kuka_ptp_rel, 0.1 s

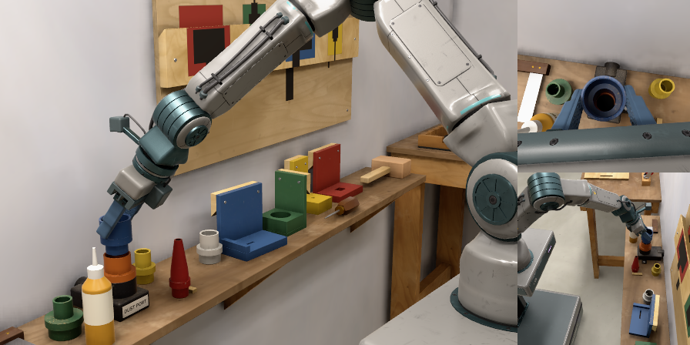R joints 15 41 49 108 -86 27 -108, 638 222 154, 55 20 -81, 34 -94 1, 51. Torso joints 473. Camera -246 876 512, 64 -73 -25, -76 -65 -1

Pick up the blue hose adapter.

PTP_REL {A1 -0.44, A2 0.41, A3 -0.68, A4 0.15, A5 -1.49, A6 -0.32, A7 1.44}
GRIP(40.6)
